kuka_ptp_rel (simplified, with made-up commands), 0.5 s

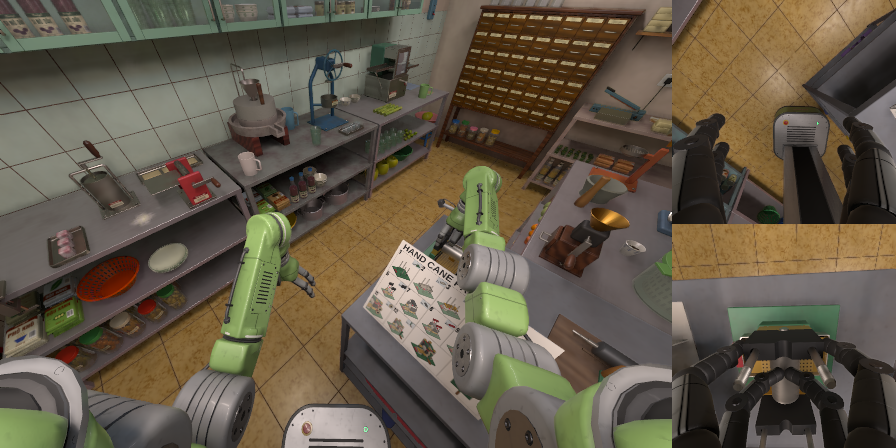R joints 20 44 34 20 42 -121 68, 642 -406 119, 0 0 -100, 68 -73 0, 80, tips 18 -48 146, 18 48 147, -18 8 146, -18 -7 146. L joints -8 -37 96 54 118 151 -145, 435 149 134, 0 0 -100, 0 -100 0, 126, tips 18 74 147, 18 -74 147, -18 -74 147, -18 74 147. Torso joints 719. Base. Camera 115 0 746, 69 1 -72, 1 -100 0

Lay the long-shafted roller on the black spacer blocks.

R: PTP_REL {A1 -0.01, A2 0.70, A3 3.36, A4 -0.29, A5 3.64, A6 -6.00, A7 3.66}
R: GRIP(114.7)
R: SET_thumb({thumb_x 0.0, thumb_y -15.6, thumb_z 0.5})
R: SET_index({index_x 0.0, index_y 16.7, index_z 0.2})
R: SET_middle({middle_x 0.0, middle_y 43.2, middle_z 0.6})
R: SET_ring({ring_x 0.0, ring_y -43.4, ring_z 0.7})
L: PTP_REL {A1 0.00, A2 0.08, A3 -0.18, A4 0.15, A5 -0.11, A6 0.13, A7 -0.11}
